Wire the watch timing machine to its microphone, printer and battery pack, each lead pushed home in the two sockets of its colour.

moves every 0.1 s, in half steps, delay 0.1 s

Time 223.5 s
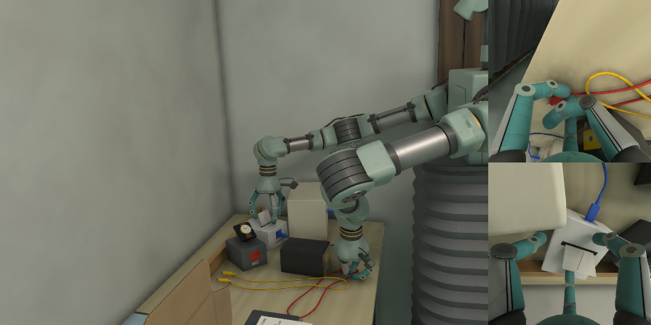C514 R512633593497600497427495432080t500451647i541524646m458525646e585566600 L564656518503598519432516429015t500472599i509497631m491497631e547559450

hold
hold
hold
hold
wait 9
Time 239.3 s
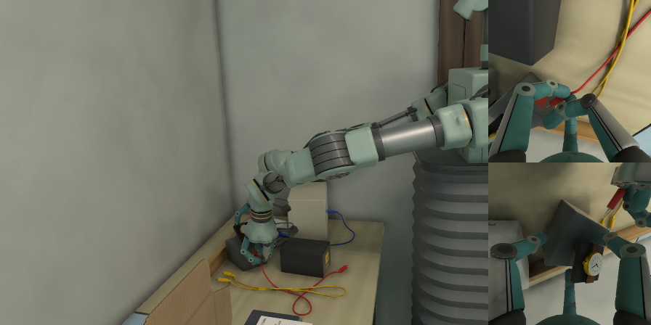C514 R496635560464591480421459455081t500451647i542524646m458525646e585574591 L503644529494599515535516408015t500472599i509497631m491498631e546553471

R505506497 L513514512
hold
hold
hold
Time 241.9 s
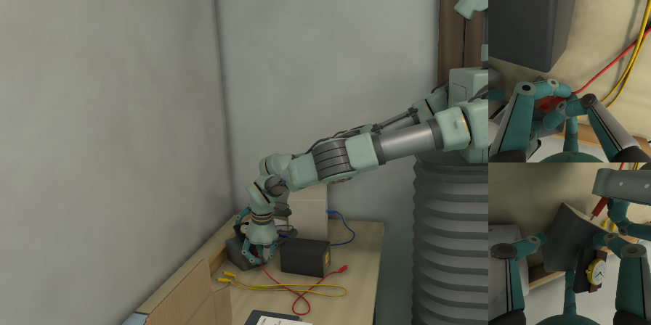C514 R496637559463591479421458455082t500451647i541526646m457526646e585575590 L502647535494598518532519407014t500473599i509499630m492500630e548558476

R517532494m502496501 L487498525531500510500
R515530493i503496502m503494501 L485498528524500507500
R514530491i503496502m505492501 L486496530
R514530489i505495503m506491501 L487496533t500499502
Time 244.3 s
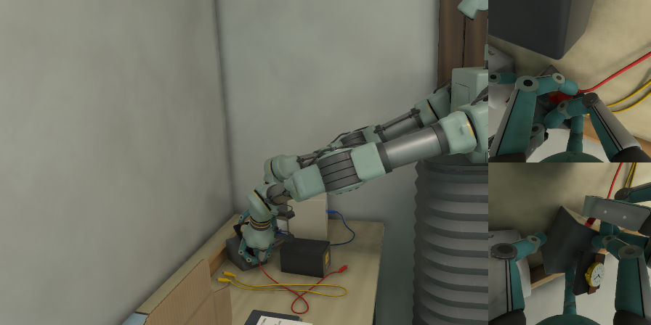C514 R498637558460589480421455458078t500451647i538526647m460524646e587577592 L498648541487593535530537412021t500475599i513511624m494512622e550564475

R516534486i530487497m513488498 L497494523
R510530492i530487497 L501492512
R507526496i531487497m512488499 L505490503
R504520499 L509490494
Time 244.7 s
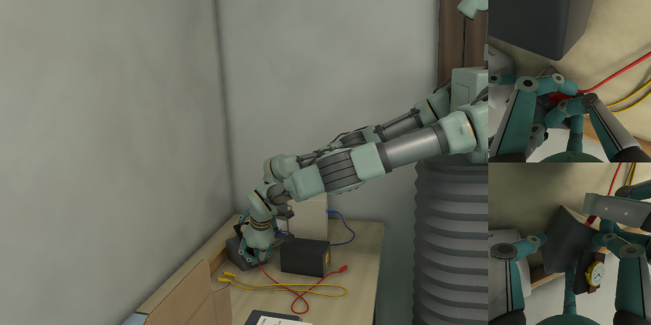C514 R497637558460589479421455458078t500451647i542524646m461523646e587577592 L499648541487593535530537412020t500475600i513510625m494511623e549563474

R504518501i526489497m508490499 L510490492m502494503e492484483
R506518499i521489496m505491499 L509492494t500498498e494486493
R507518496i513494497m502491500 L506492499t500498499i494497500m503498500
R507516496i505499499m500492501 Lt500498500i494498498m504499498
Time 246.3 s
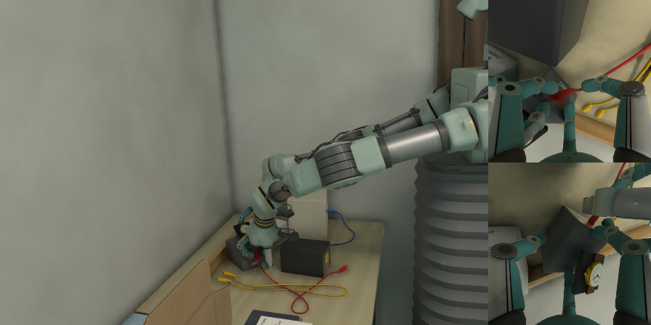C514 R497637558462590480423457453082t500451647i550518646m459522646e586576591 L501644537487593535530537412037t500528634i522486633m478487633e547558468

Ri477511499 L495430478t500496499i498502500m502502500
Ri476511499m496500502 L494442483
Ri475511498 L496462491t500499500
Ri474512498 L497482497
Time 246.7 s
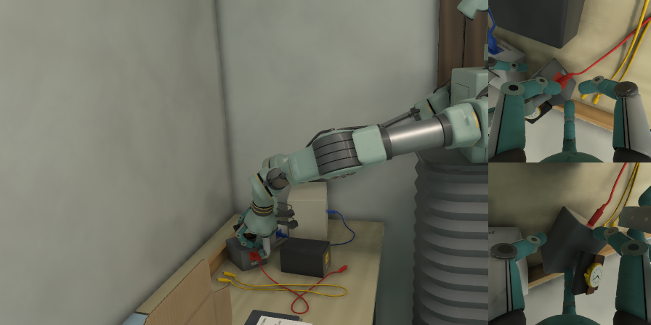C514 R498637558462590480423457453082t500451647i549519646m458522646e586576591 L500634534487593535530537412030t500523633i519488633m481488633e545551462

Rm496500502
Ri473513497m496501502
Ri472513497
Ri471513496m497501502
Ri470513496
Ri470514496
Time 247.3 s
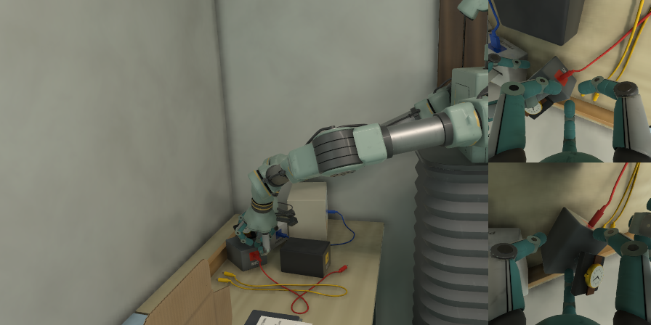C514 R498637558463590480423457453083t500451647i548520646m457523646e586576591 L500632534487593535530537412029t500523633i519488633m481489633e545550461

Ri470512496m498501502
Ri469512496 L497504503
Ri469512495 L495506503
Ri468513495m499501502
Ri467513495
Ri466513494m499502502
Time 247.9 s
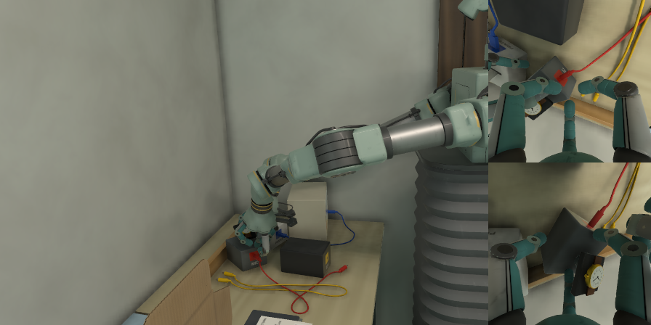C514 R498637558463591480423458452083t500451647i547521646m457524646e586576591 L500633534487593535530537412029t500523633i519488633m481489633e545550462

Rm500502502
Ri465514494
Ri464514493
L506494499498504500500
Ri463514493m501502502 L522482495497508503500
R492514510497502495500i462515493 L547480492493520508500
R494514509497498495500i462515492 L575488488488534513500e495452468
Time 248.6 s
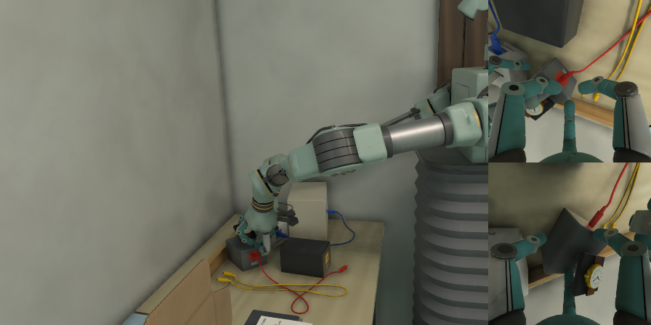C514 R498637558463590480423457453083t500451647i547521646m457524646e586576591 L502632534487593535528537411029t500523633i519488633m481489633e545549461

R497514507499490494500i461514492 L593498484483548516500
R501516506499482494500i469507493m502503502 L601504483479558519500
R512514499499476494500i496498500 L601504483477562519500
R515512501497474495500i501497501 L599502483477564519500
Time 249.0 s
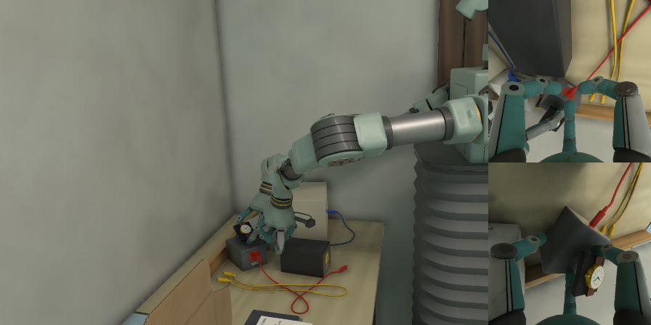C514 R497638558464590478427458447078t500451647i523534644m457527647e586576591 L515631531487595529500530405029t500523633i519488633m481489633e544542456

R516512499496476493500i504496501m502498502 L595502484477566517500
R514512497496478493500i507496501m503497502 L591502485477566515500
R511508496i514495502m506497502 L589504485476566513500
R507504496i514495502m509497501 L587504486476566513500
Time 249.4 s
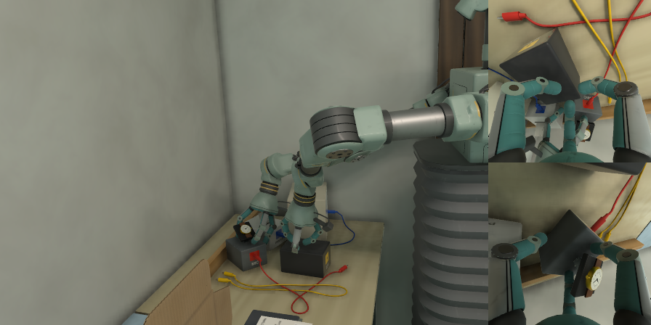C514 R499638558466590473433457440079t500452647i528530645m452526647e586576592 L531632529487597522464516408029t500523633i519488633m481489633e544538456

R503494495i510499501m511497501e491492477 L589506485476566511500e500480537
R503484495i509499501m512497500e487482486 L591504485476566511500
R505464497i508498501m513496500 L597508484475566509500
R505440497i504497500m512496499 L603512482477564509500
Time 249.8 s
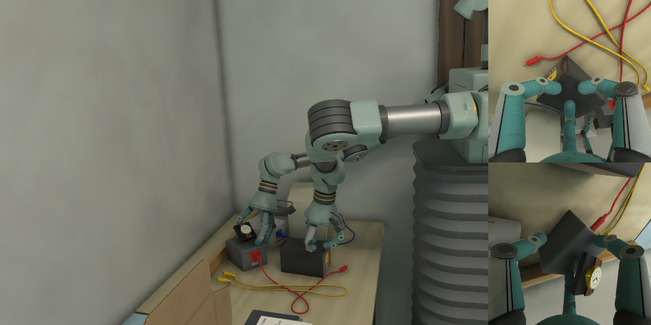C514 R499637558469591472433458438081t500452647i540527647m457525648e586576591 L544633526487598514432501427029t500523633i519488633m481489633e544535460

R506416499i501497500m502499499 L599522483479558507500e502530536
R506408499m496501499 L587534486483548506500e502550530
R504412499500498500500m495502499 L565544488486536503500
R503426495m497503499 L543548493492522502500
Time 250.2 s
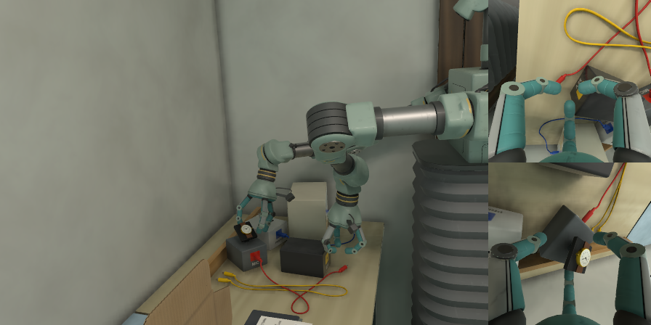C514 R499627558470591472433459438079t500452647i543524647m460521647e585571595 L558636524486599507414492449029t500523633i519488633m481489633e544537467

R504450499 L525538495
Rm499501500 L512524498
hold
hold
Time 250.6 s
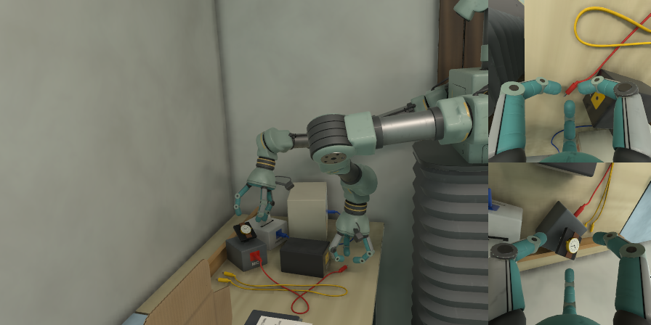C514 R499618558470591472434459437081t500452647i542524647m458524647e584567597 L563643523486599505410490458029t500523633i519488633m481489633e545544470

hold
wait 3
L505494497
hold
hold
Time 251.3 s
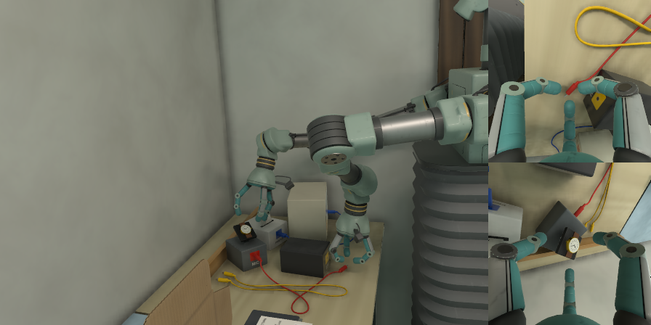C514 R499618558470591472434459437081t500452647i542524647m458524647e584567597 L563643523486599505410490458029t500523633i519488633m481489633e545544470

L504496499
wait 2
Lt500489503
Lt500484504
Lt500478495
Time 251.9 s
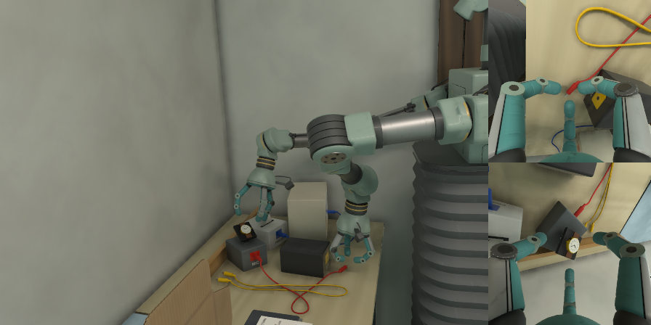C514 R499618558470591471434459437081t500452647i542524647m458524647e584567597 L564643523486599505410490458028t500521633i519488633m481489633e545544470

Lt500473483
Lt500474481
Lt500477478
Lt500482480
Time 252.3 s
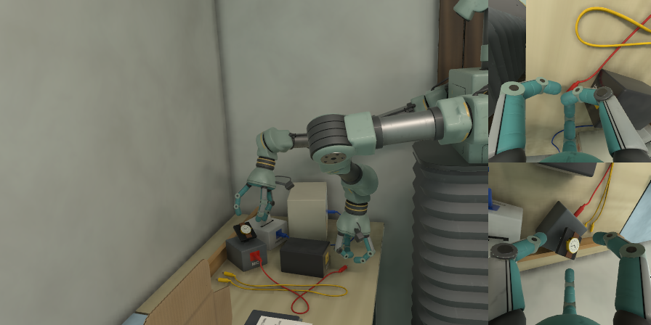C514 R499618558470591471434459437081t500452647i542524647m458524647e584567597 L564643523486599505410490458020t500490622i519488633m481489633e545544470

hold
hold
L483512506500498500500t500499495
L464528512t500500497
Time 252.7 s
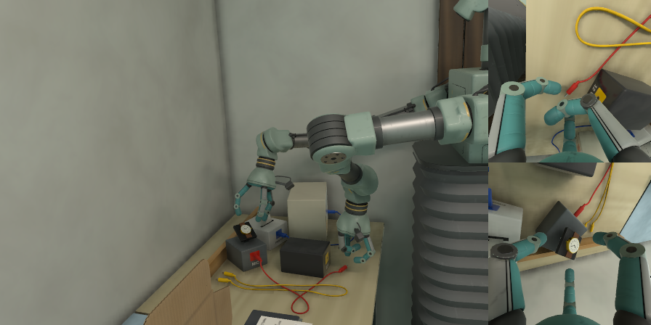C514 R499618558470591471434459437081t500452647i542524647m458524647e584567597 L564643523486599505410490458032t500473603i519488633m481489633e545544470

L456546515500496500500e505548495
L462554514e508566490
L477554507t500500501e510568488
L488546502t500499502e509554494
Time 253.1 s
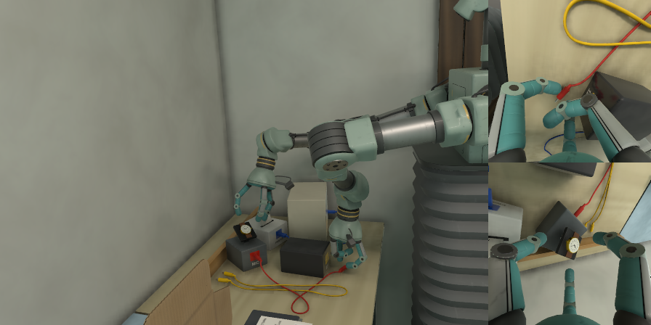C514 R499618558470591471434459437081t500452647i542524647m458524647e584567597 L558649525487599505410490457032t500473600i519488633m481489633e545549469

L498530498e507538496
Lt500499502
hold
hold
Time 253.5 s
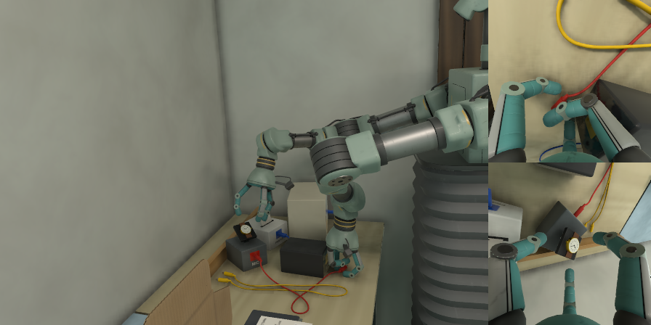C514 R499618558470591472434459437081t500452647i542524647m458524647e584567597 L556655525487599505411490456032t500472602i519489632m481489633e547556468

hold
hold
Li496503502m504503502
Lm506503500
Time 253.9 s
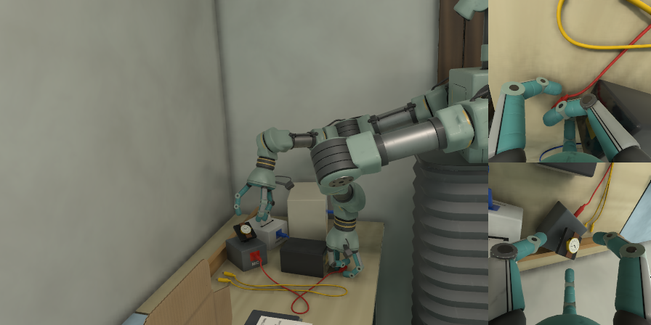C514 R499618558470591472434459437081t500452647i542524647m458524647e584567597 L556655525487599505411490456032t500471603i518489632m481489633e547556468

Li496503502m506503499
Li494503499m507504497
Li494503498m507504497
Li494503498m506504497
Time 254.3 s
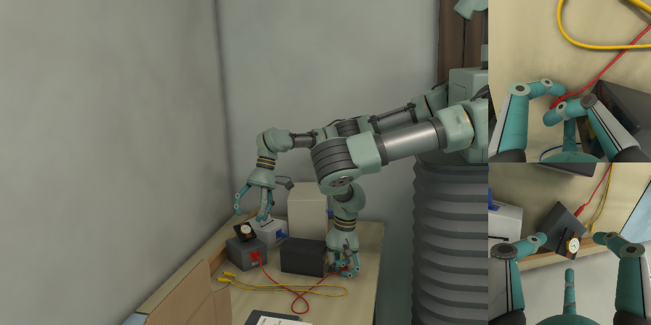C514 R499618558470591471434459437081t500452647i542524647m458524647e584567597 L556655525487599505411490456024t500471603i513492632m487492633e547556468

Lt500501498i494504497m506504497
Lt500501499i493504497m507503497
Lt500501499m507502497
Lt500501498i494502497
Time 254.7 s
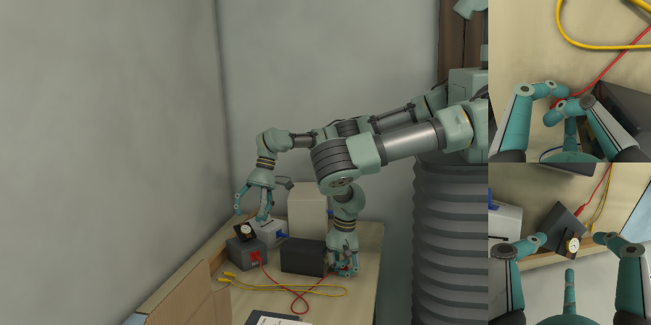C514 R499618558470591471434459437081t500452647i542524647m458524647e584567597 L556656525486599505411490456016t500472601i509496631m491497631e547557468

hold
hold
hold
Re497518478 Lt500499501
Re500530469
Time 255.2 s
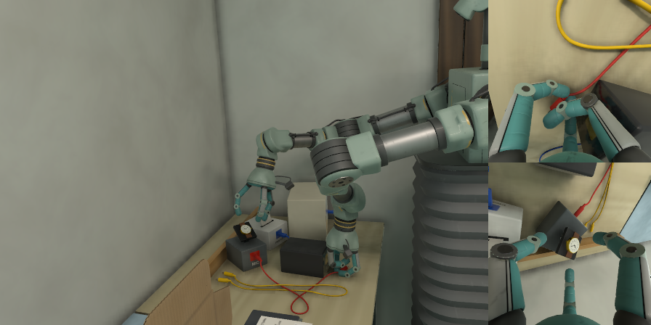C514 R499618558470591472434459437081t500452647i542524647m458524647e584567597 L556656525486599505411490456015t500473599i509497632m491497631e547556468

Re500538461
R504498499e501538457 L502498500
Re501534455
Re500532453
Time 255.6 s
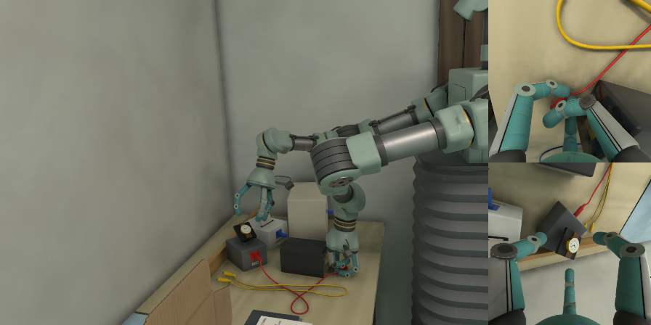C514 R499617558470591471434459437081t500452647i542524647m458524647e585572593 L556656525486599505411490456015t500472600i509497632m491497631e547556468

Re498526451
Re497524449
Re497520447
Re497516446
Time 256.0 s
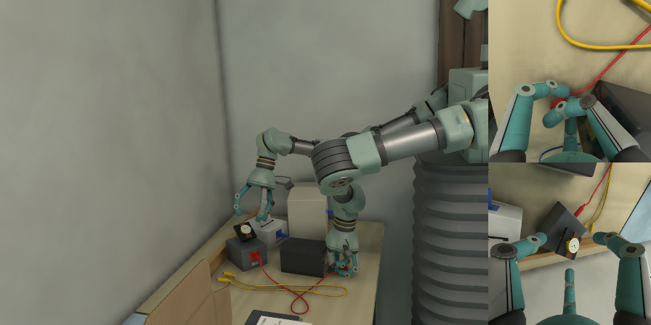C514 R499617558470591471434459437081t500452647i542524647m458524647e585578586 L556656525486599505411490456016t500472600i509497632m491497631e547557468

Re495512448
hold
hold
hold
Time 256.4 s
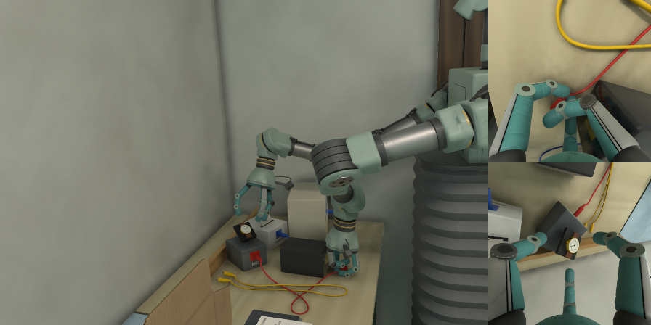C514 R499618558470591471434459437081t500452647i542524647m458524647e585581578 L556656525486599505411490456015t500472600i509497632m491497631e547557468

hold
hold
R510488520502500500500t500492500i506504500m494504500
R517480543503500497500t500484500i513508500m486508500
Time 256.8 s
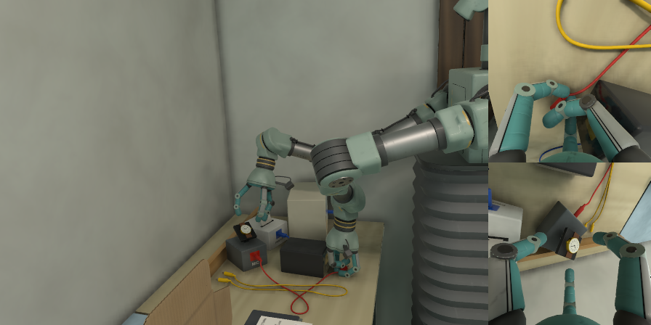C514 R499618558470591472434459437081t500452647i542524647m458524647e585581577 L556656525486599505411490456016t500472600i509497632m491497631e547557468

R527482578507500494500t500477500i520512500m480512500
R534490603510498490500t500476500i523513499m478513499
R539500625515498485500t500484500i516509499m484509499
R543504636519496482500t500491499
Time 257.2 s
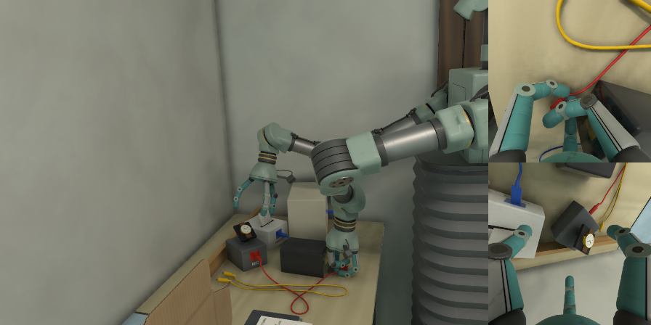C514 R503616570474593475433464435133t500425647i565537647m436537647e586581582 L556656525486599505411490456016t500472600i509497632m491497631e547557468

R544504642520496479500
R546504641522496479500
R544504642522496479500t500499500
R546506641522496479500
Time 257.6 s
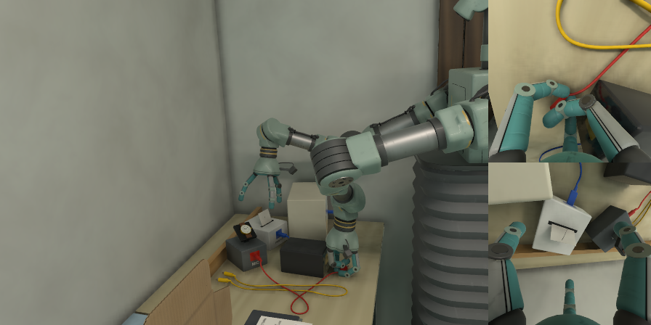C514 R509617593485598485431479431142t500420646i570540646m430540646e587577592 L556656525486599505411490456015t500472600i509497632m491497631e547557468

R546506641520496479500
R547510633519496482500
R548528600515498485500
R548554563512498489500
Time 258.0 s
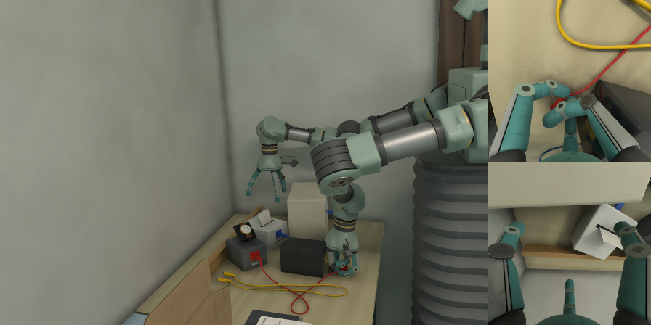C514 R516619616496600496431494428142t500419647i570540646m430540646e587569601 L556656525486599505411490456016t500472600i509497632m491497631e547557468

R538574527
R526582507
R514574497
R507560496502500500500
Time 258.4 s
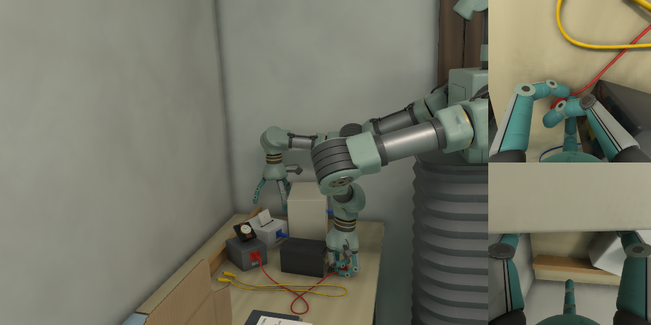C514 R521631622500600500432499427142t500419647i570540646m430540646e590573604 L556656525486599505411490456015t500472600i509497632m491497631e547557468

R505538497
hold
hold
hold
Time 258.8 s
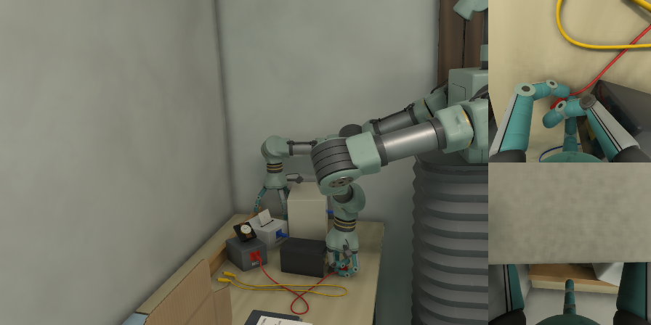C514 R521638622500600500432500427142t500419647i570540646m430540646e589573602 L556656525486599505411490456016t500472600i509497632m491497631e547557468

hold
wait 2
R509494492
hold
hold
